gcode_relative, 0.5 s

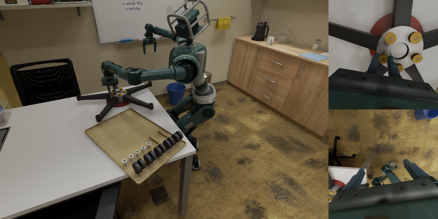R 368 -401 232, 1 0 -100, -70 -72 -1, 110. L 575 146 85, 0 -1 -100, -97 -24 0, 25. Base. Camera 84 1297 733, 8 -83 -56, -100 -9 -1

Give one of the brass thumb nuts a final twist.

T2 G91 G1 X-0.1 Y-0.1 Z0.5 A0.3 B0.0 C-33.6 S6.3
